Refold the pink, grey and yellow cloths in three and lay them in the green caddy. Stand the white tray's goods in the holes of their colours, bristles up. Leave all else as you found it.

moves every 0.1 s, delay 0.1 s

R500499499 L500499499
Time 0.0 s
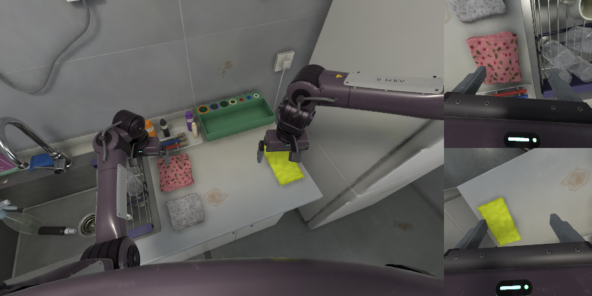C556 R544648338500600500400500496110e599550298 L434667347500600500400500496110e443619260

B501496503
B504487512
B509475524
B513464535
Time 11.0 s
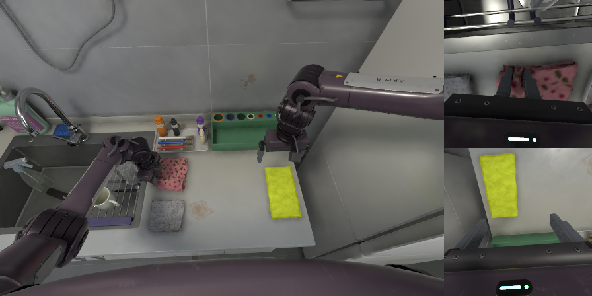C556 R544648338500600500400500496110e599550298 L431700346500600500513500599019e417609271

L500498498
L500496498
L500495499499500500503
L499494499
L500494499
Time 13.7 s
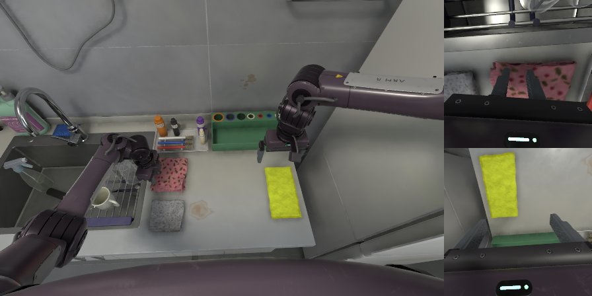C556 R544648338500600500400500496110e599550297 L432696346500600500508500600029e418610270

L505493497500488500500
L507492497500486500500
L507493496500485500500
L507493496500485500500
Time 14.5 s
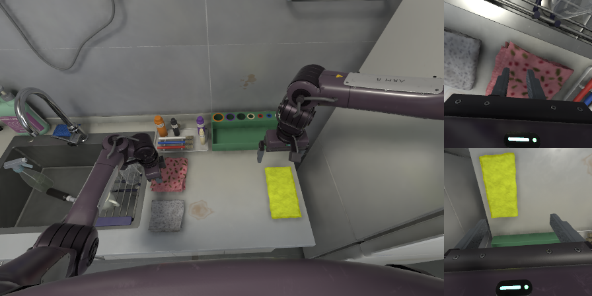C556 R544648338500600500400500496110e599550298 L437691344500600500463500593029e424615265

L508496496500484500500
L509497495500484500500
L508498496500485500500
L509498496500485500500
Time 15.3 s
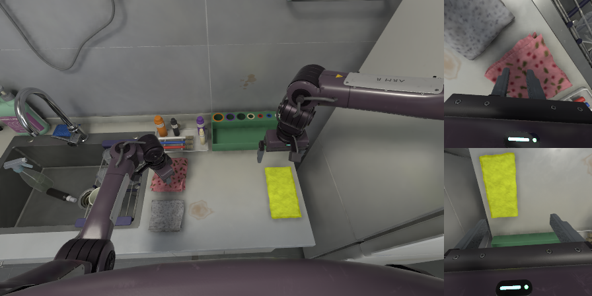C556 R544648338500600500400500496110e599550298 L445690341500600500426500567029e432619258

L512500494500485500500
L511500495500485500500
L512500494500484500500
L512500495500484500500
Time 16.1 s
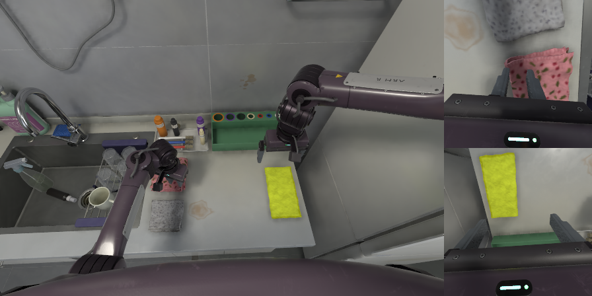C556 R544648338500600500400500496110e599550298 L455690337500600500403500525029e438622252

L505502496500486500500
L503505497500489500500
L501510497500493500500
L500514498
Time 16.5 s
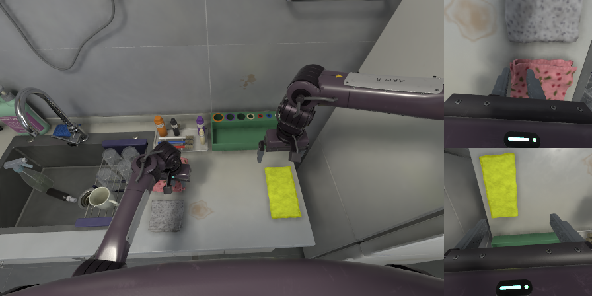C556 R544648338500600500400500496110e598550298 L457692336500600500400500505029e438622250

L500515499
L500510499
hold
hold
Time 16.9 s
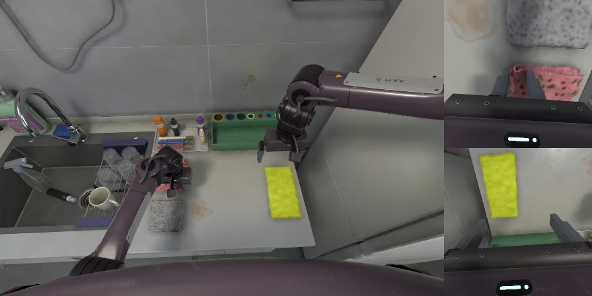C556 R544648338500600500400500496110e599550298 L458697336500600500400500504029e437622251

hold
L499499499500500500495
hold
hold
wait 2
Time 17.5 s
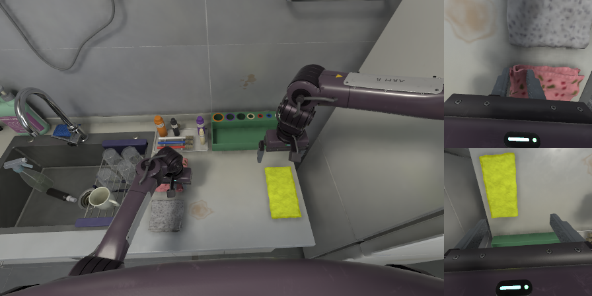C556 R544648338500600500400500496110e599550298 L457697336500600500400500504024e437622251

hold
L500499499500500500494
hold
L500500499500500499491
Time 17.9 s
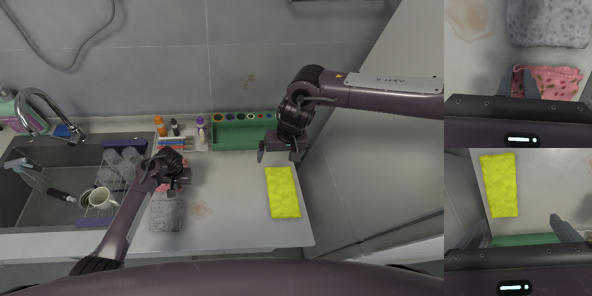C556 R544648338500600500400500496110e599550298 L457697336500600500400500504018e437622252

L500500499500500499491
L499499498500500500504
L499499499
hold
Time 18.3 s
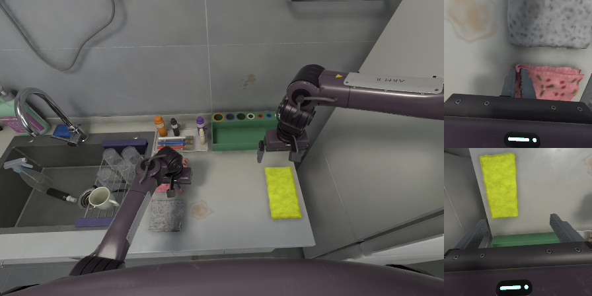C556 R544648338500600500400500496110e599550298 L457697336500600500400500504012e437622251

hold
L500499499501500500494
L500499499501500500494
L499499498500500500494
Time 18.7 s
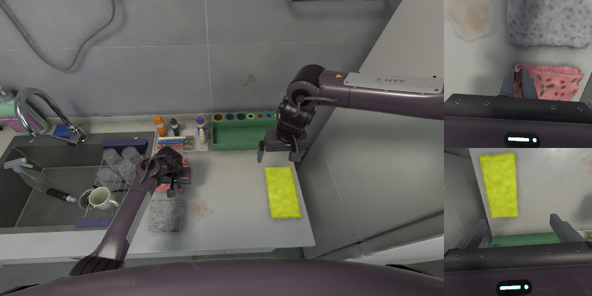C556 R544648338500600500400500496110e599550298 L458697336500600501400500504012e437622251

hold
hold
L500500499
hold
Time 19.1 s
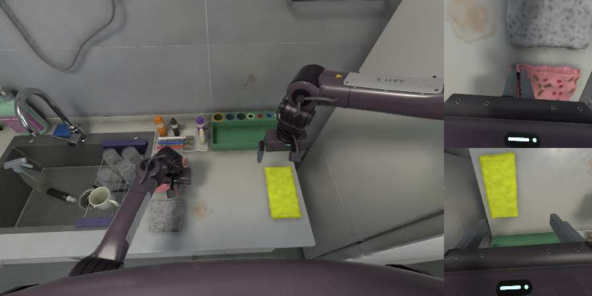C556 R544648338500600500400500496110e599550298 L458697336500600500400500504004e437622251

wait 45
L500496500
L500492500
L501489501
L501487501
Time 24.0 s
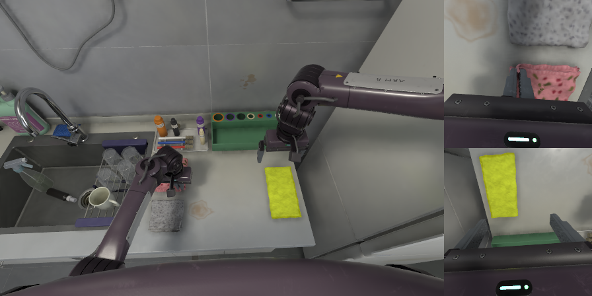C556 R544648338500600500400500496110e599550298 L458695336500600500400500504004e438622251

L502485501
L502484501
L502483502
L501483501
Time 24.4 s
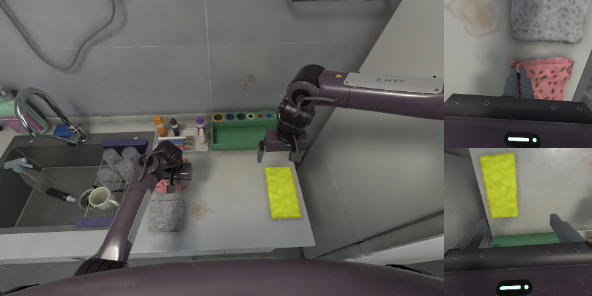C556 R544648338500600500400500496110e599550298 L459688337500600501400500504004e440622251

L501485501
L501487501
L501489501
L500491500
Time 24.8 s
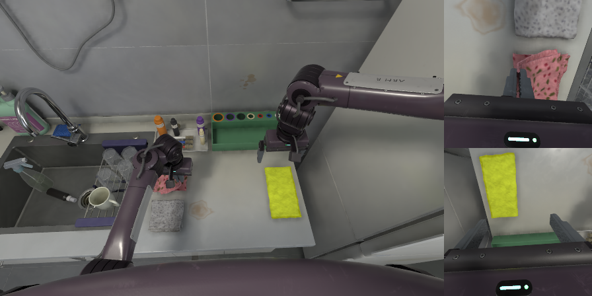C556 R544648338500600500400500496110e599550298 L459683338500600500400500504004e443622251

L500495500500499500500
hold
hold
hold
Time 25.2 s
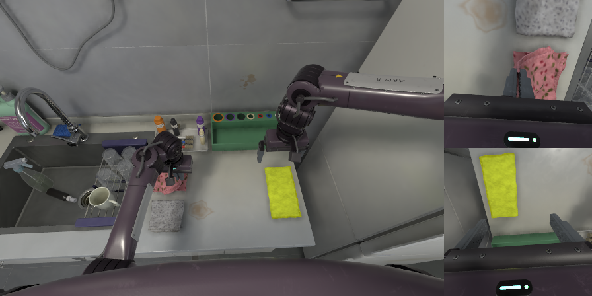C556 R544648338500600500400500496110e599550298 L460681338500600500400500503004e443622251

hold
L500494501
L501488504501500500500
L502483507
L503480508502501501500
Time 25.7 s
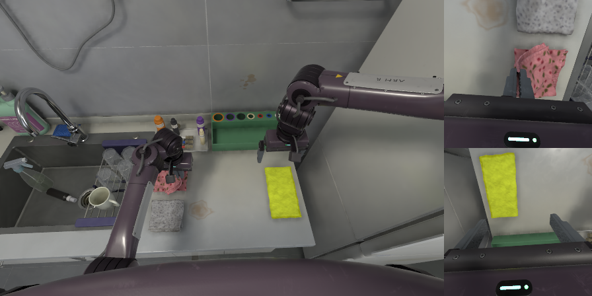C556 R544648338500600500400500496110e599550298 L460677341500600501400500503004e445622253

L503477509503501501500
L504475509503500500500
L505474508502500500500
L506474507502500500500
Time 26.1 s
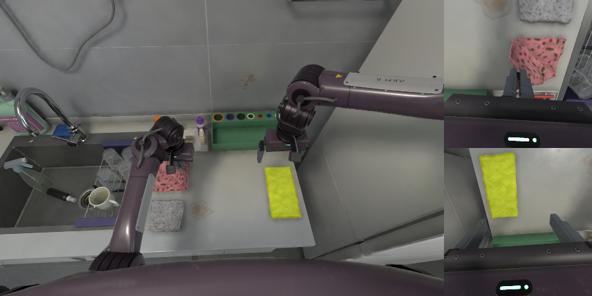C556 R544648338500600500400500496110e599550298 L463665345499600505400499504004e448621255

L506474505503500500500
L507475503503500500500
L507475501504500500500
L508474501505500500500
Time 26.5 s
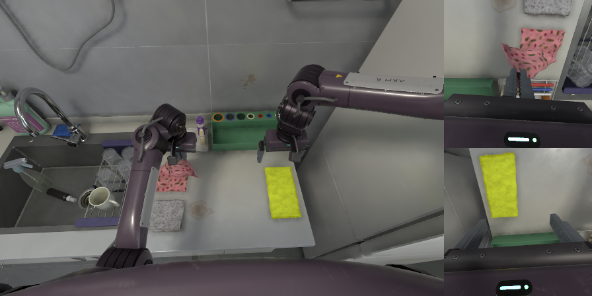C556 R544648338500600500400500496110e598550298 L466653347499599511400499504004e451620256

L509475500505500501500
L510475500505500501500
L510476500505500500500
L511475500505500500500
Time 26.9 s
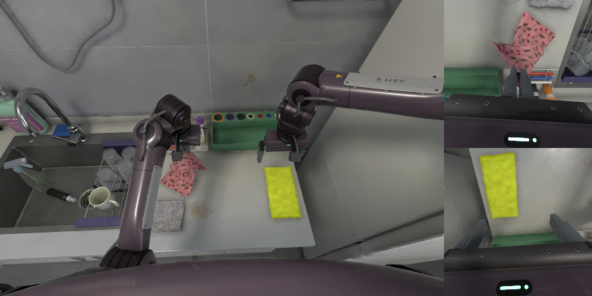C556 R544648338500600500400500496110e598550298 L471643347499598519400498504004e452620256

L511475500505500500500
L512476499506500500500e497499504
L513476498506500500500e494499504
L513476497505500500500e496498506
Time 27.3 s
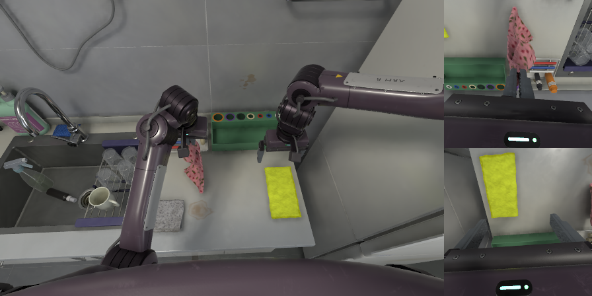C556 R544648338500600500400500496110e598550298 L477632347498596527400497504004e451620257

L513476497505500500500e500498507
L514476496505500500500
L514478495505500500500
L512480495504500500500
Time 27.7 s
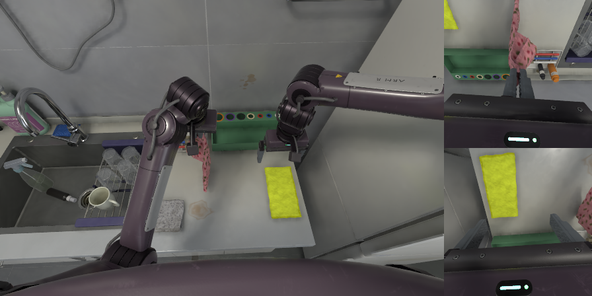C556 R544648338500600500400500496110e598550298 L483622346498594534400497503004e452619259

L510484495503500500500
L508488496503500500500
L503494497
hold
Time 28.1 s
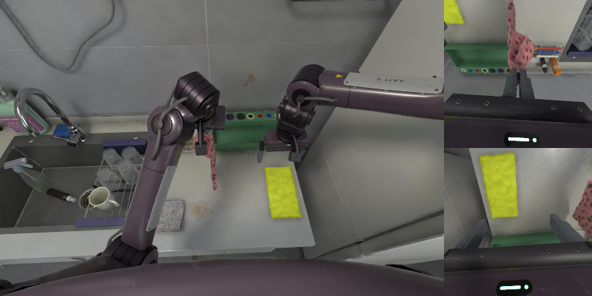C556 R544648338500600500400500496110e598550298 L486618345498593537400496503004e452618260

hold
hold
hold
hold
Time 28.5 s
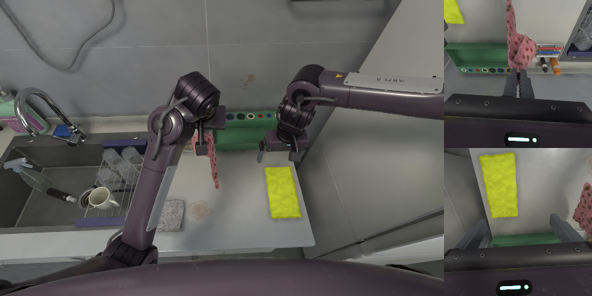C556 R544648338500600500400500496110e598550298 L486618345498593537400496503004e452618260

L498500499
hold
L498499499
hold
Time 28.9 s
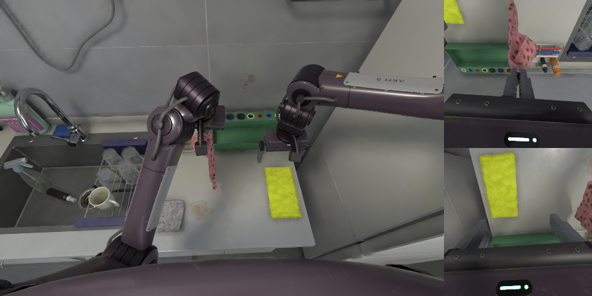C556 R544648338500600500400500496110e598550298 L486618345498593537400496503004e452618260

hold
hold
hold
hold
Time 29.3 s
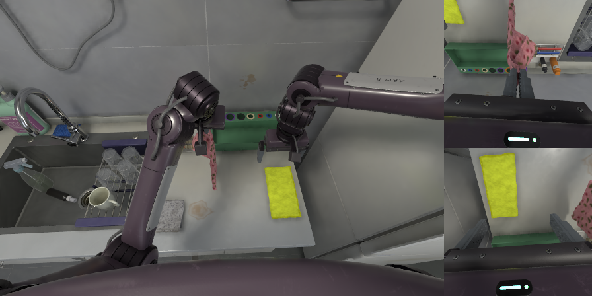C556 R544648338500600500400500496110e598550298 L486618345498593537400496503004e452618260

hold
hold
hold
hold
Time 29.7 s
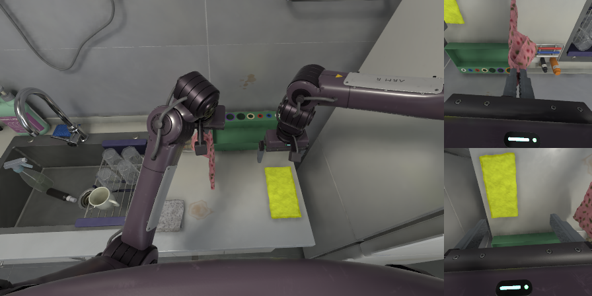C556 R544648338500600500400500496110e598550298 L486618345498593537400497503004e452618260

hold
hold
hold
hold
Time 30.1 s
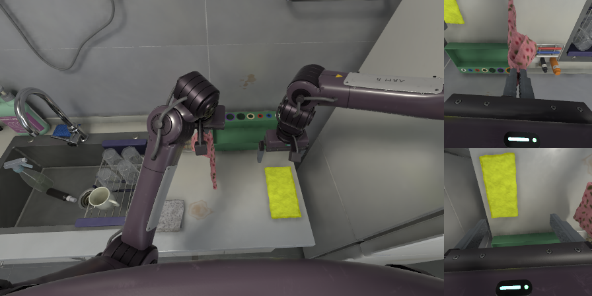C556 R544648338500600500400500496110e598550298 L486618345498593537400496503004e452618260

hold
hold
hold
hold
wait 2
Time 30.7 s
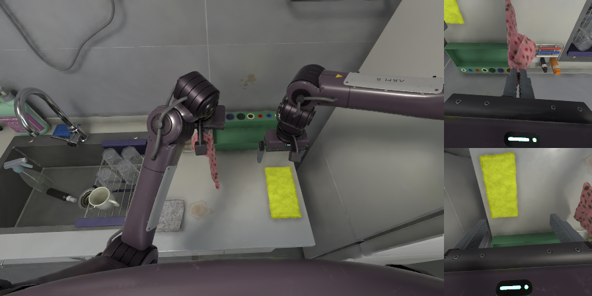C556 R544648338500600500400500496110e598550298 L486618345498593537400496503004e452618260

hold
hold
hold
hold
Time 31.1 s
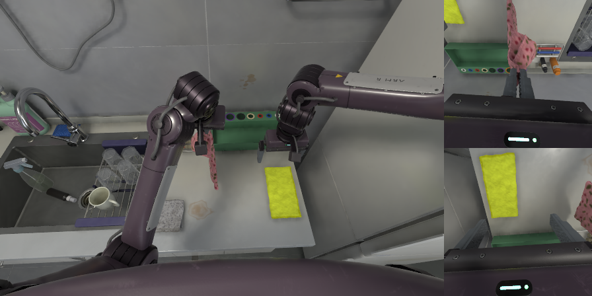C556 R544648338500600500400500496110e598550298 L486618345498593537400496503004e452618260

hold
hold
hold
hold
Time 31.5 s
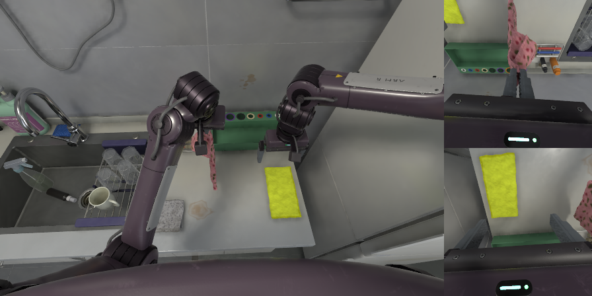C556 R544648338500600500400500496110e598550298 L486618345498593537400496503004e452618260

hold
hold
hold
hold
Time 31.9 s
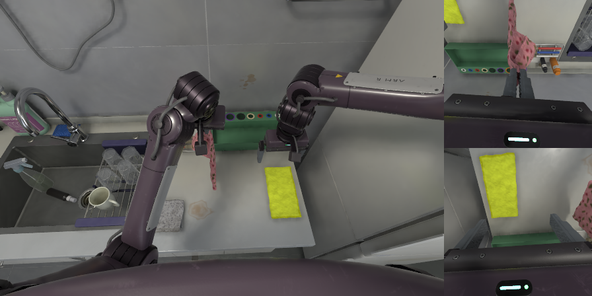C556 R544648338500600500400500496110e598550298 L486618345498593537400496503004e452618260

hold
hold
hold
hold
L498499500502502500500
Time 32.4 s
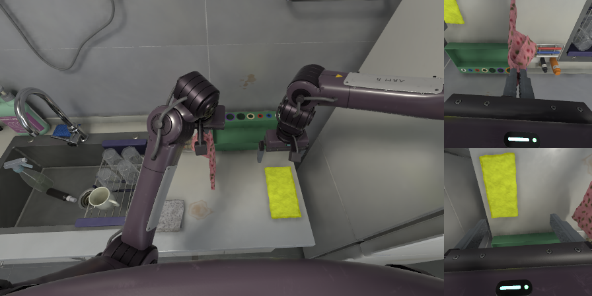C556 R544648338500600500400500496110e598550298 L486618345498593537400496503004e452618260

L498499502505503500500
L497499504507504500500
L496499506509505500500
L496499507511505500500
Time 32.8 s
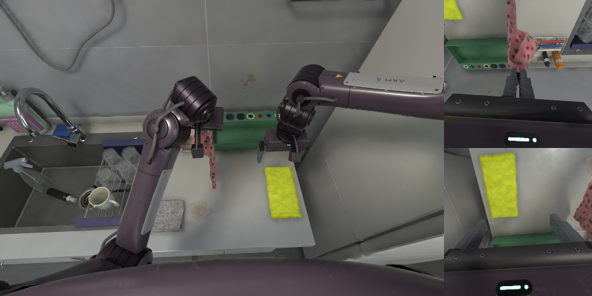C556 R544648338500600500400500496110e598550298 L485618348501588548401495510004e447619259

L496499507511506500500
L496499507511506500500
L497498508512506500500
L497498508512507500500
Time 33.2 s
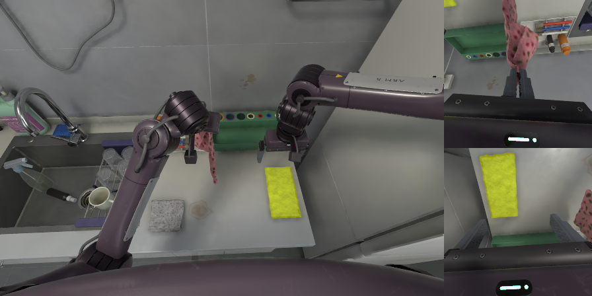C556 R544648338500600500400500496110e598550298 L484617351505579561402493517004e435620258

L497498506511507500500
L497499505508509501500
L498499505504511502500
L499499504502512503500
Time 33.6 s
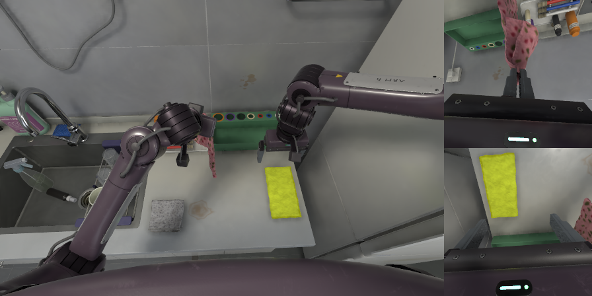C556 R544648338500600500400500496110e599550298 L484617354513572569405489529004e427619256

L500500504502513504500
L499500504502513504500
L498499504502512504500
L498500504502512504500e515500504
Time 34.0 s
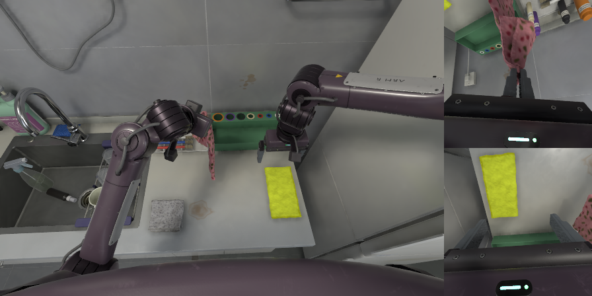C556 R544648338500600500400500496110e598550298 L483617357523571567415481549004e434621254

L498500504502512504500
L499500504502512503500
L499499504502512503500
L499499504501512504500
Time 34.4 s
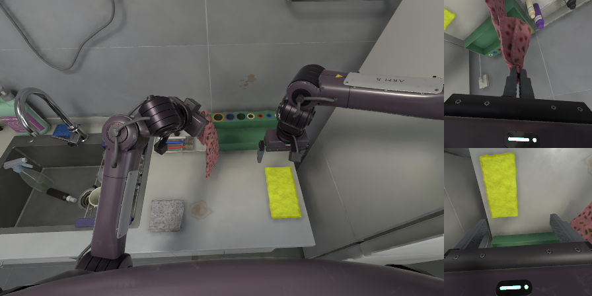C556 R544648338500600500400500496110e599550298 L483618359531570564427475563004e442621255

L499499503501513504500
L499500503502513504500
L499500503502512504500
L498499502502512504500
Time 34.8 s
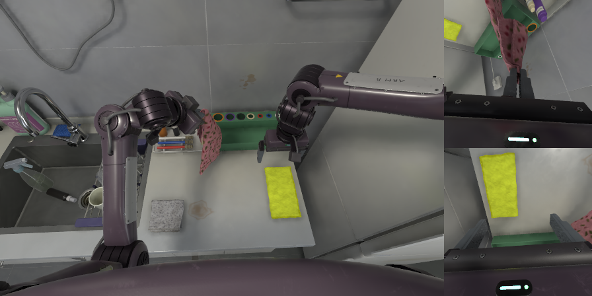C556 R544648338500600500400500496110e598550298 L483618361539571559442469575004e448619261

L498499503502512504500e491492520
L499499503501511503500e470491521
L498500502501510503500e461490519
L497500501501508502500e469491514
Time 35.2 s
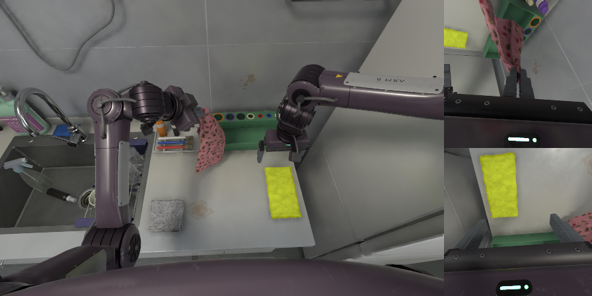C556 R544648338500600500400500496110e598550297 L483618363544572554455465582004e438615268

L498500499501506501500e480493510
L500499498500504501500
hold
hold
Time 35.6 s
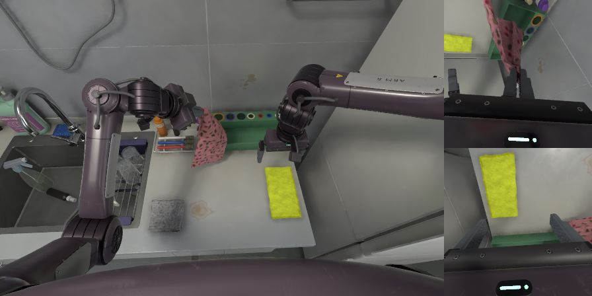C556 R544648338500600500400500496110e599550297 L483618363546572552461464585004e433613271

L500499499
L499499499
hold
hold
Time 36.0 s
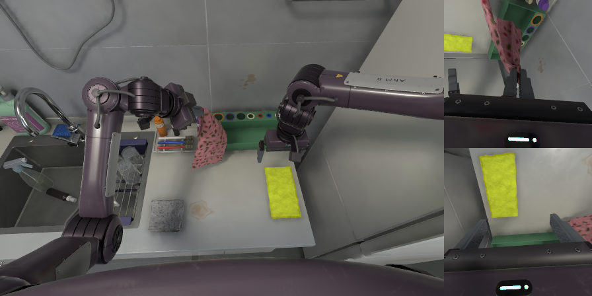C556 R544648338500600500400500496110e599550297 L483618363546572552461464585004e433613271

hold
hold
hold
hold
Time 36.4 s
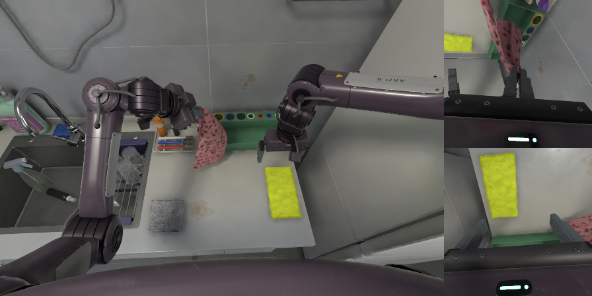C556 R544648338500600500400500496110e599550297 L483618363546572552461464585004e433613271

hold
hold
hold
hold
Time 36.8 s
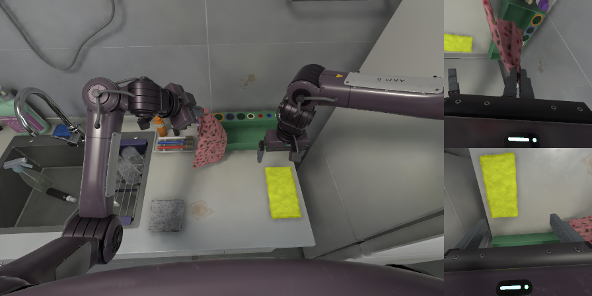C556 R544648338500600500400500496110e599550297 L483618363546572552461464585004e433613271

hold
hold
hold
hold
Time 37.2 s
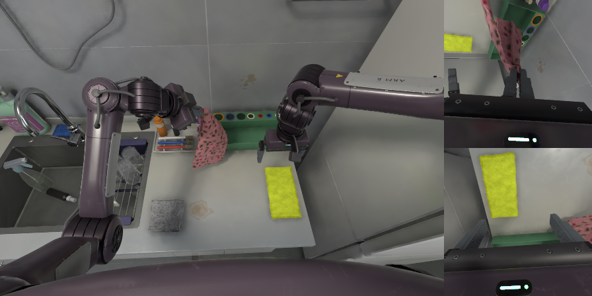C556 R544648338500600500400500496110e599550297 L483618363546572552461464585004e433613271

hold
hold
hold
hold
